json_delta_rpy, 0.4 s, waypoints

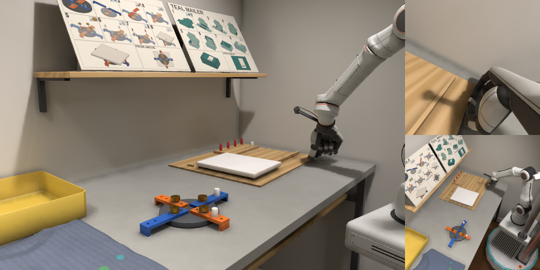R 575 -207 6, 24 7 -97, 28 -96 0, 11, tips 24 43 154, 25 90 157, 9 62 97, -14 59 85, -31 56 77. Base. Camera -278 972 358, 81 -56 -18, -57 -82 0

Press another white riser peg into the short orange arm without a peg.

{"arm": {"position": {"x": -14.4, "y": -4.6, "z": 14.9}, "grip": 0.10, "thumb": {"thumb_x": 0.0, "thumb_y": -1.3, "thumb_z": 0.2}, "index": {"index_x": -0.2, "index_y": 1.6, "index_z": -0.1}, "middle": {"middle_x": 0.0, "middle_y": 0.0, "middle_z": 7.0}, "ring": {"ring_x": 0.0, "ring_y": -0.1, "ring_z": 4.4}, "little": {"little_x": 0.7, "little_y": -0.2, "little_z": 4.9}}}
